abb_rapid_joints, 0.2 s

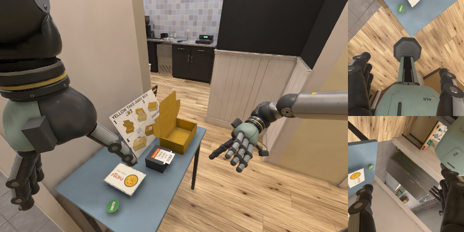R joints -13 113 -9 111 -17 77 6, 380 -290 356, -24 89 -39, -72 10 68, 126, tips 0 -75 145, 23 74 147, 0 74 147, -23 74 147. L joints 155 22 -101 117 -74 60 -82, 333 52 517, 0 0 -100, 0 -100 0, 126, tips 0 76 145, 23 -74 147, 0 -74 147, -23 -74 147. Torso joints 786. Base. Camera 135 -33 733, 78 -29 -56, -35 -94 0
T_ROB_R: MoveAbsJ [-12.9,113.4,-8.5,110.8,-16.6,76.7,5.7], vmax, fine, tool0;
T_ROB_R: g_MoveTo 126.1;
T_ROB_R: Set_thumb [0.0,-75.4,145.1];
T_ROB_R: Set_index [23.0,73.6,146.7];
T_ROB_R: Set_middle [0.0,73.7,146.7];
T_ROB_R: Set_ring [-23.0,73.7,146.7];
T_ROB_L: MoveAbsJ [154.9,22.4,-100.5,116.6,-73.6,60.1,-82.4], vmax, fine, tool0;
T_ROB_L: g_MoveTo 126.1;
T_ROB_L: Set_thumb [0.0,75.7,144.9];
T_ROB_L: Set_index [23.0,-74.0,146.6];
T_ROB_L: Set_middle [0.0,-74.0,146.6];
T_ROB_L: Set_ring [-23.0,-74.0,146.6];
Set_torso [786.2];
Set_base [0.0,0.0,0.0];

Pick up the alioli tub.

T_ROB_R: MoveAbsJ [-7.7,104.7,-15.9,110.1,-12.9,76.0,3.0], vmax, fine, tool0;
T_ROB_R: Set_thumb [0.0,-75.3,145.1];
T_ROB_R: Set_middle [0.0,73.6,146.8];
T_ROB_R: Set_ring [-23.0,73.6,146.8];
T_ROB_L: MoveAbsJ [154.8,22.3,-100.6,116.6,-73.6,60.0,-82.3], vmax, fine, tool0;
